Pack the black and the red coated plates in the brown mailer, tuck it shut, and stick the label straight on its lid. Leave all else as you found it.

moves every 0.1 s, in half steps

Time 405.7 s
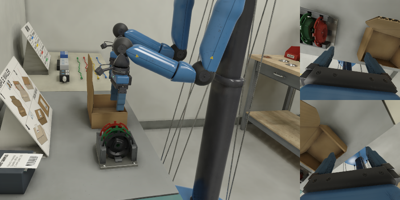C521 R464606598494600499525503597094e543570614 L475609513494600501467497594094e556569511

hold
B495502495
B484506481
B470511465
B459516454
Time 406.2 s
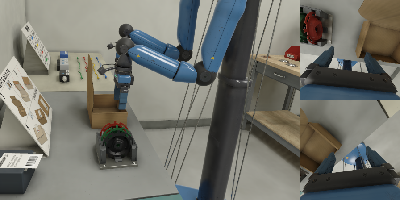C521 R475606605495600499533502595094e552570616 L479610520495600501474497596094e560569512

B454518449
B457517450
B466514460
B479509475
hold
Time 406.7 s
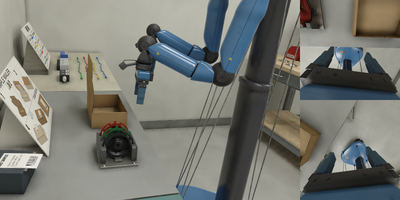C521 R505605617493600500546503589094e582570616 L496609532494600502488497599094e573569513

hold
hold
hold
hold
hold
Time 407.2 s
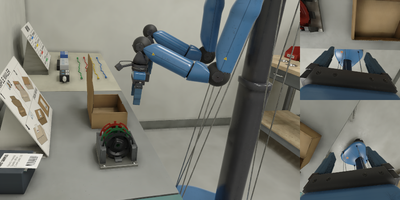C521 R502606617494600500546503589094e582570616 L494609532495600502488497599094e573569513

hold
hold
hold
hold
R476486533488524501500 L497492476504470504500
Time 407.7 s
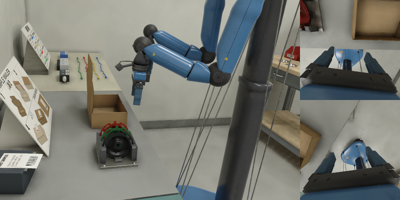C521 R501606618494600499548504588094e582570616 L493609531494600502485497599094e573569513

R455470566476548503500 L499482450509440510500
R446468573472554503500 L499478442509430512500
R439472559472556501500 L495480442509430512500
R429482530470558498500 L491482442509430512500
R424494498468558496500 L491484444511430511500
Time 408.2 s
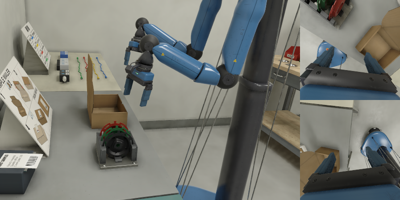C521 R484599632487596476585523547094e564569621 L492604515481598504428484567094e579570510

R421500474468558494500 L493488448512432509500
R418502460466560494495 L496490454515432511500
R420504456464560494500 L496494462515432511500
R426508458464560492468 L496498468517432511500
R432512461463558488500 L495500472519432513500
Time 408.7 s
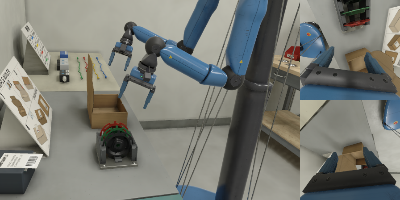C521 R462600621475586455597520485071e552566624 L491602504469595502405469506094e584570509

R436514463461556486460 L495502474521434513500
R438514467461556486470 L495504474521434513500
R444514471463552488500 L497504474521434513500
R467508482478532493500 L497506474521434515500
R492502492492512498500 L497506476523434515489
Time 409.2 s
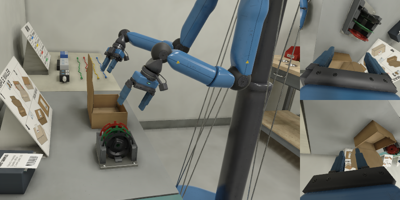C521 R449603615463575445583499444034e547565625 L489604497457590497427463442094e591570510

L499510478525434515500
L497512476525434515469
L497516476527436517500
L497518478529438519460
L497520480529438519473
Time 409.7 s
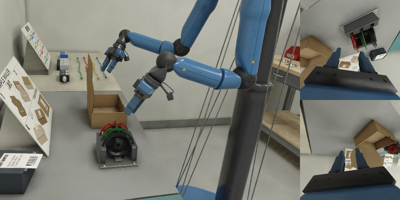C521 R449603614462574445582500443034e548565625 L488608491447584490481477404048e597570511

L497522480529438519468
L497522480531438520500
L499520480529442519500
L499512488517466511500
L500502496504490504500
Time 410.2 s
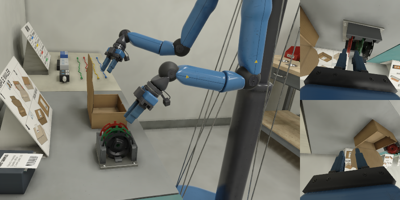C521 R449603614462574445582500443034e548565625 L488613486441579483527500404023e601569512

L500500500
L500500502500500500500
hold
hold
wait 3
L502498498
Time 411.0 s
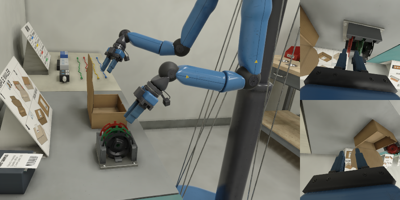C521 R449603614462574445582500443034e548565625 L488613486441579483527500404023e601569512

hold
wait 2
R502498500
Re500506500 Le500506500
Re498512500 Le500514500
R500498500e496520500 L500498500e500520500
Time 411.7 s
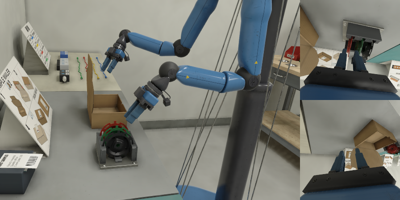C521 R449603614462574445582500443034e548566625 L488613486441579483527500404023e601571512

Re496524502 Le498526500
Re494530502 Le496532500
Re494532502 Le496536498
Re492534502 Le494538498
Re490536503 Le492540498
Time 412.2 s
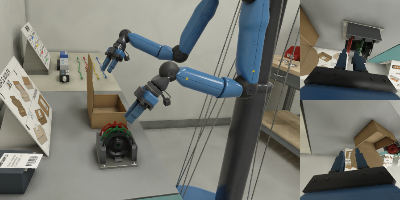C521 R449603614462574445582500443034e547575625 L488613486441579483527500404023e600580511

Re490536503 Le492542498
Re488536503 Le490542499
Re488536505 Le488542499
Re488534505 Le488540497
R500500500e488530503 Le488534499
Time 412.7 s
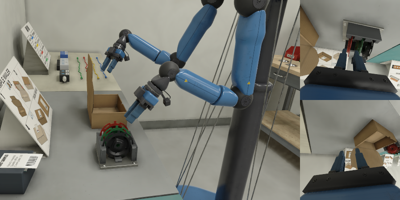C521 R449603614462574445582500443034e544585626 L488613486441579483527500404023e597591511

Re490524503 Le490530499
R500500500e492518502 Le492524498
Re494514502 L500502500e494518498
Le496510500
hold
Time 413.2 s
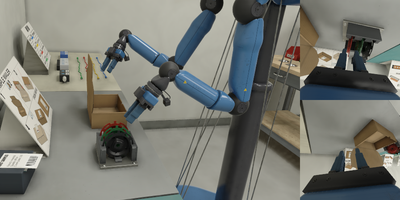C521 R449603614462574445582500443034e543590627 L488613486441579483527500404023e595597510

hold
L498504500
L480528497
L460552492
L451562488
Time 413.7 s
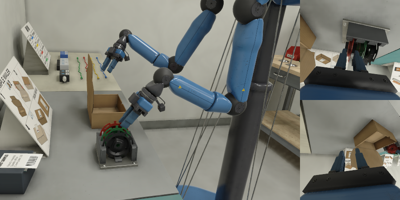C521 R449603614462574445582500443034e543590627 L482620485441579483527500404023e592597510

L455560486
L465546490500500502500
L480530493
L492512496
hold
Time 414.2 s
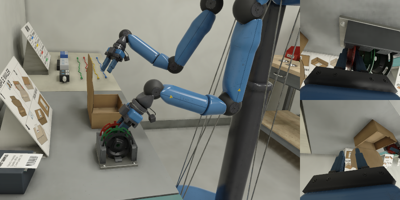C521 R449603614462574445582500443034e543590626 L475629483441579483527500404023e587597509

L500500502
L500500500500500500477
L500500500
hold
hold
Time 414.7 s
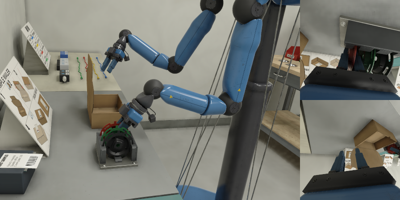C521 R449603614462574445582500443034e543590627 L475629483441579483527500404015e587597509

hold
hold
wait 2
L500460500
L500418500
L500402500
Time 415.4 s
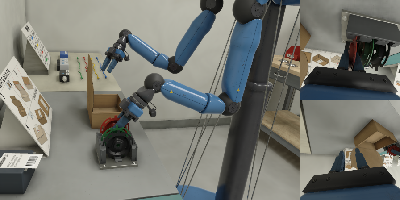C521 R449603614462574445582500443034e543590627 L475621483441579483527500404014e585597509

L500406502502498500500
L497422516510498499500
L494444534518500497500
L489470559528500497500
L486492581538498496500
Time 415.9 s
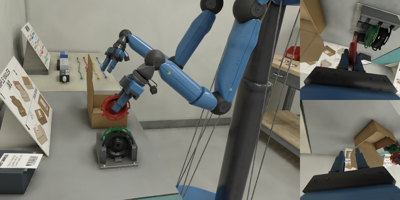C521 R449603614462574445582500443034e543590627 L474603491442581493528512405014e576596507

L485504593544498494500
L485508597546500496500
L485510599548500496500
L485508597548498496500
L485506597548498494500
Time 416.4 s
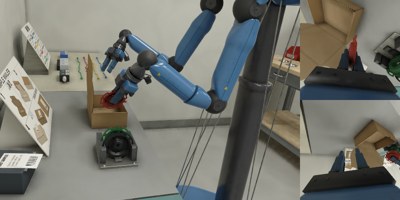C521 R449603614462574445582500443034e543590627 L470606517446580527531549419014e572596508

L485506597548500496500
L483506597548500496500
L483508595546498496500
L481508595540498496500
L479512593532498496500
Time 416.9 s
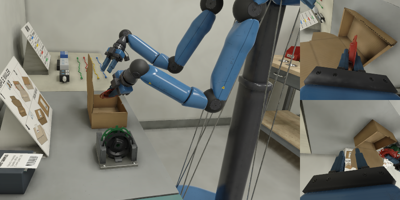C521 R449603614462574445582500443034e543590626 L465608544449564557536576446014e570595509

L475518589520498499500
L474522581510500499500
L483514551
hold
hold
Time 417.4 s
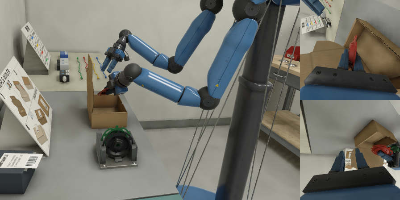C521 R449604615462574445582500443034e543590626 L459612561450559563537581454014e566594512

L502498498
hold
hold
L479534519
L462568536
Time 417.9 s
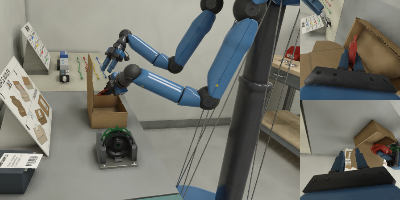C521 R449603614462574445582500443034e543590626 L458615562450559563537581454014e565594513

L466578534
L477574523500500502500
L489562513
L496544502500500500510
L502520498500500500509
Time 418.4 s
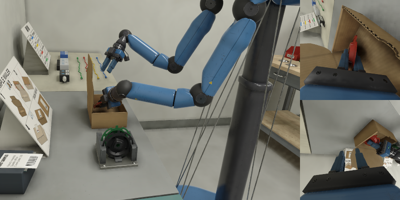C521 R449603614462574445582500443034e543590627 L452633568450559564536581454014e559592515

L504498496500498500533
L506490494
L506488492500500500540
L507486490500500500540
L511486487500500500540
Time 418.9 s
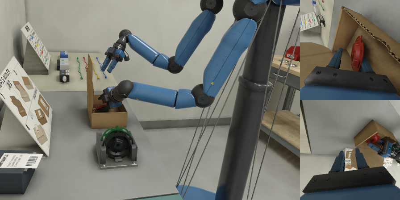C521 R449603614462574445582500443034e543590627 L453631566450559563537581454054e561593514

L513488485500500500532
L515490481500500500523
L517490479
L519490477
L523494473
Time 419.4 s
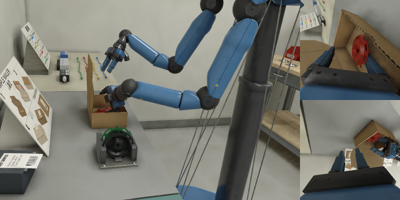C521 R449603614462574445582500443034e543590627 L458628560450559563537581454092e566594512

L521498473
L513500483
hold
hold
hold
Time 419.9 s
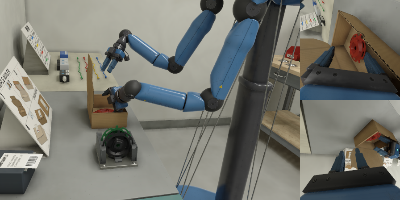C521 R449603614462574445582500443034e543590627 L461628557450559563537581454092e570595511

hold
hold
hold
L507456490
L515418479496500500493
L524426457486500503500
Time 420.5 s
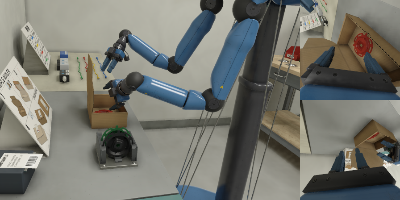C521 R449603614462574445582500443034e543590626 L463617553449560562536580452092e571595511

L531450436476500505482
L536470416466500506500
L539486402458500506487
L539492396456500506500
L539492396456500506490
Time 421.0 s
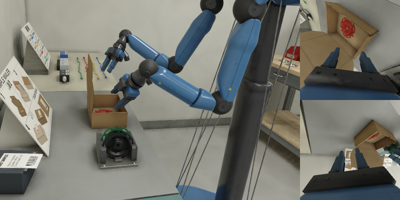C521 R449603614462574445582500443034e543590627 L473611529445574538531561427056e578597509

L541490396454500506500
L541490394454500506489
L541488394454500508500
L541486394454500508489
L541488394454500506500
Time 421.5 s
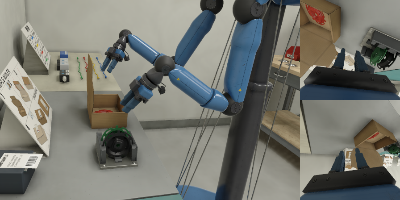C521 R449603614462574445582500443034e543590627 L484608500439579505528528408031e589597509

L541488394454498506492
L539494396458498506500
L535506400466500506500
L531526406478500503500
L526542417490498501500
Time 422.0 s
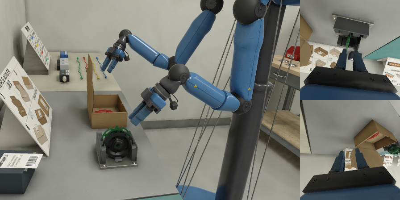C521 R449603614462574445582500443034e543590627 L493610473436575483527501404023e598597513

L515532449496498500500
hold
L502500498
hold
L498504500
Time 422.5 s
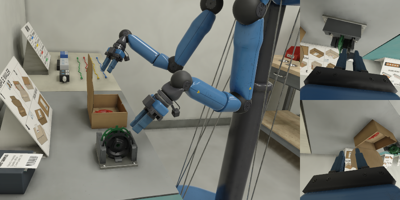C521 R449603614462574445582500443034e543590626 L494613469436574482528500404023e599596515

L476526493
L453550486
L447560485500502500500
L449558487
L461544490
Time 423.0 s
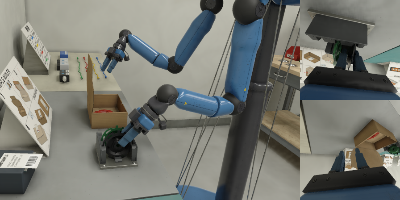C521 R449604614462574445582500443034e543590627 L482627465436574482527500404023e592597511

L478526495
L490510499
hold
hold
L500500500500500500477
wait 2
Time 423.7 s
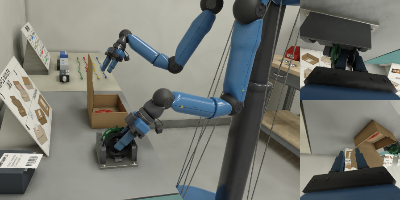C521 R449603614462574445582500443034e543590627 L480629465435574482527500404023e589597510

hold
hold
hold
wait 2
L502456498
L502410498
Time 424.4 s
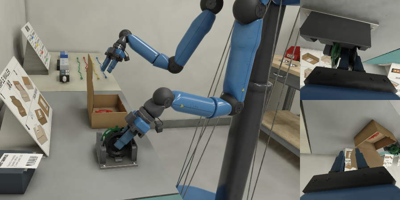C521 R449603614462574445582500443034e543590627 L480626465435574482527500404014e589597509

L500392500
L498394502
L498398504502500500500
L497406512506500500500
L490434541516498497500
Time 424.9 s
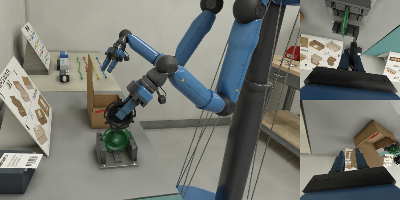C521 R449603614462574445582500443034e543590627 L480598466436575484527502404014e579597505

L482464571526500495500
L479490595536500494500
L477508607542500494500
L480520613544500492500
L482522613544500492500
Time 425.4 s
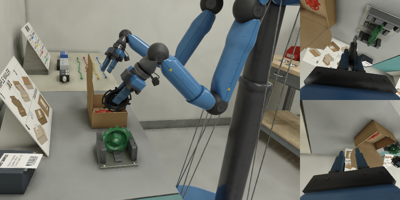C521 R449603614462574445582500443034e543590627 L475596492441580509529532410014e572596504

L482522613544502494500
L480522613546502494500
L482522613546500494500
L482520613544500494500
L482520611544500494500
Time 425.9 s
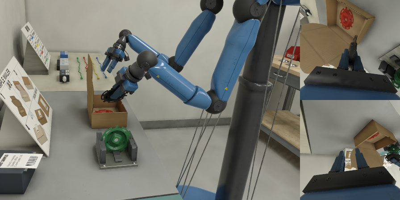C521 R449603614462574445582500443034e543590626 L469603523446574541532563429014e572596507

L480518611544500494500
L478520609540500494500
L475522605534500496500
L473526602522500497500
L473526592510500499500
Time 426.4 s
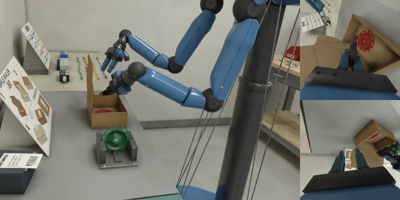C521 R449603614462574445582500443034e543590626 L463609552450560563536580453014e569595510

L481516557
hold
L500498500
hold
hold
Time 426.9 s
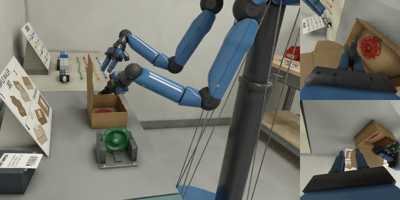C521 R449603614462574445582500443034e543590627 L460611560450559564536581454014e567595512

hold
L479534519
L460568534
L464578532
L477576521
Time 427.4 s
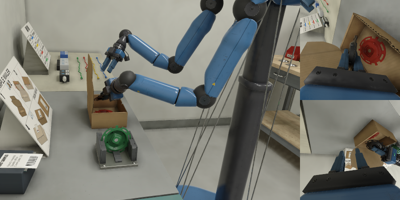C521 R449603614462574445582500443034e543590627 L454623565450559564536581454014e562593514

L491564512
L496544506500500500510
L502516500500500500508
L504492496500500500531
L504482494
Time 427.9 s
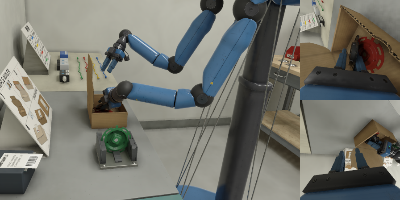C521 R449603614462574445582500443034e543590627 L453632566450558564536581454022e560593514

L506482494500500500540
L508482492500500500540
L509484488500500500540
L513486485500500500540
L515488483500500500537
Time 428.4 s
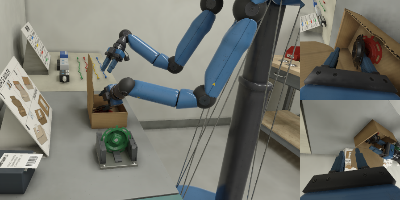C521 R449603614462574445582500443034e543590627 L455628564450559564536581454070e563594513

L517490479
L517492477
L521494475
L521496475
L513498483
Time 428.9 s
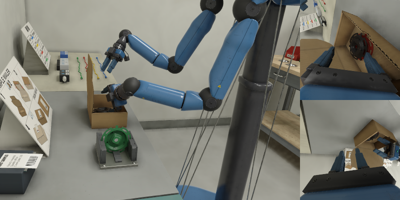C521 R449603614462574445582500443034e543590627 L460626557450559564536581454092e569595511

hold
hold
hold
hold
L508458492
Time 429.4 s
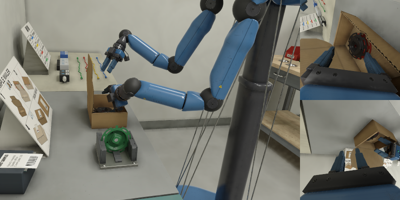C521 R449604614462574445582500443034e543590627 L461625556450559564536581454092e569595511

L513418481498502502491
L514418469493514510500
L514438461485526517478
L514456451479534523500
R498500498500496500500 L511466443475540529477
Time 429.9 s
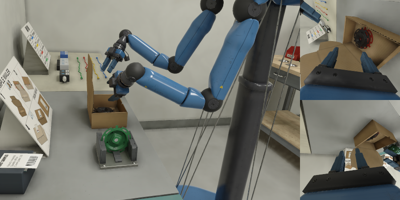C521 R449603614462574445583500444034e543590627 L465607546454560566513578438063e568595509

R487492489500484500500 L511470441474544531500
R479484479498472500500 L513472439473546529487
R475480477496466500500 L511472439473546529500
R475480477496464500500 L507474442474546531490
R475478477498464500500 L503474444476546533500
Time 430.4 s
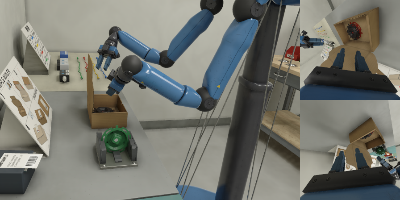C521 R443599609480573434595499470034e530583629 L467599529464564568462556427034e561593504

R475478477498464500500 L499476446478546533500
R475480477498464502500 L495478446480546533500
R475480477498464502500 L489476446482546533500
R477480479496464500500 L485478449482546533500
R475480479496466500500 L481480451482546533500
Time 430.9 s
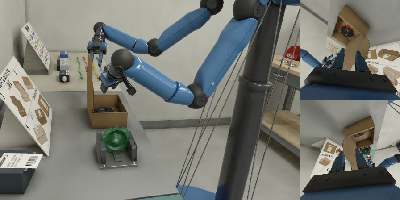C521 R436594603504570429600499504034e513569629 L465593515474567569419524446034e550588497

R475480479498466500500 L480480453484546533500
R477480473498468500500 L474482457486544531500
R476484457498474502500 L457486478489532523500
R477490445500484502500 L444490501493518514500
R486494465500492500500 L462496508496508508500
